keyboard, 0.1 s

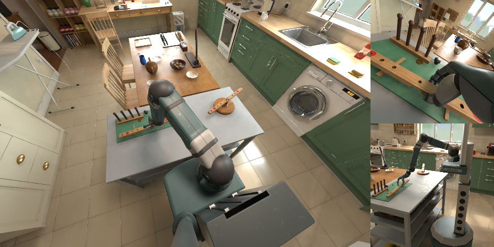R -277 853 535, -25 96 -9, -35 0 94, 24, tips 15 27 124, 21 66 126, 4 67 125. Base. Head -22 57. Camera 907, 0 84 54, 100 0 0

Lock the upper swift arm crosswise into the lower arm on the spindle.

> d12 r3 w4 e1 x15
